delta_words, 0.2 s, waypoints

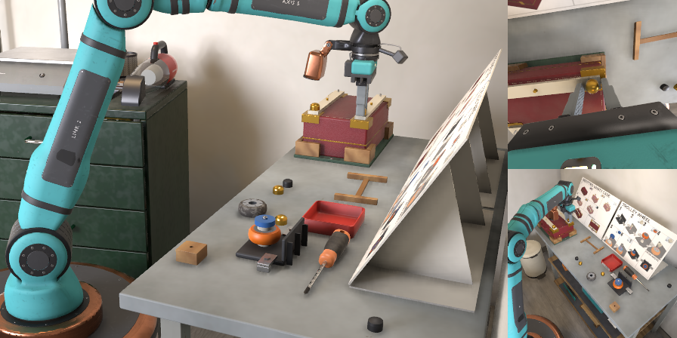R 264 396 1580, 0 100 0, -27 0 -96, 32. Camera 1329, 0 33 94, 100 -1 0

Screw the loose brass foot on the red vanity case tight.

R right 0 tipaway 0
